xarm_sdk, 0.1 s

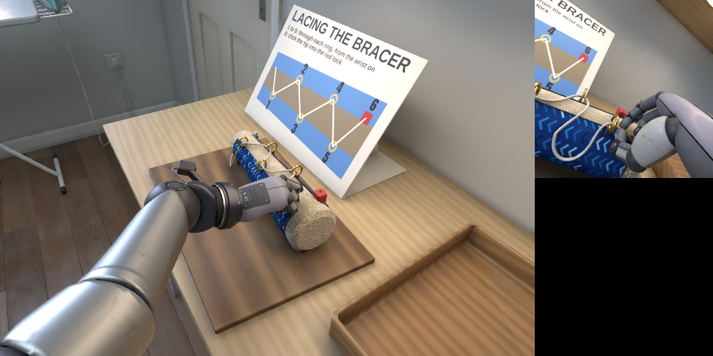R 526 -272 99, 63 7 -78, 69 -51 51, 0, tips 15 34 90, 15 48 91, 5 37 55, -8 36 48. Base. Camera 208 -573 509, 52 57 -63, 74 -67 1
arm.set_servo_cartesian([526.5, -272.2, 99.0, 146.6, -21.4, 67.0])
arm.set_gripper_position(0)
arm.move_thumb(14.6, 34.3, 89.7)
arm.move_index(15.3, 48.1, 91.5)
arm.move_middle(5.0, 37.2, 54.6)
arm.move_ring(-8.2, 35.7, 48.3)
base.move(0.0, 0.0, 0.0)

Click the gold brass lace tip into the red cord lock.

arm.set_servo_cartesian([527.6, -276.7, 103.8, 146.6, -21.4, 67.0])
arm.set_gripper_position(4)
arm.move_thumb(14.7, 36.2, 88.7)
arm.move_index(15.3, 47.1, 91.5)
arm.move_middle(5.0, 37.2, 56.1)
arm.move_ring(-8.2, 34.7, 49.8)
base.move(0.0, 0.1, 0.0)
